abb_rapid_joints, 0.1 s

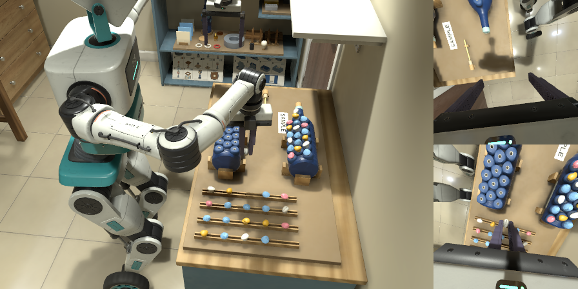R joints 99 35 -93 93 -83 91 -33, 489 -159 175, 0 0 -100, 100 1 0, 15. L joints 129 66 -116 99 106 -98 114, 430 383 253, 0 0 -100, -99 12 0, 128. Torso joints 340. Base. Camera 385 -976 988, 1 72 -69, 100 -1 0
T_ROB_R: MoveAbsJ [98.8,35.0,-93.3,93.1,-82.8,91.3,-32.8], vmax, fine, tool0;
T_ROB_R: g_MoveTo 15.2;
T_ROB_L: MoveAbsJ [129.0,66.1,-116.1,99.4,106.3,-97.6,113.8], vmax, fine, tool0;
T_ROB_L: g_MoveTo 128.0;
Set_torso [340.5];
Set_base [0.0,0.0,0.0];

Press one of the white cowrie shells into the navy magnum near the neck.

T_ROB_R: MoveAbsJ [99.4,25.8,-92.1,90.2,-81.7,92.0,-24.2], vmax, fine, tool0;
T_ROB_R: g_MoveTo 0.1;
T_ROB_L: MoveAbsJ [128.8,66.1,-116.1,99.2,106.3,-97.5,113.7], vmax, fine, tool0;
Set_base [0.2,0.0,0.0];
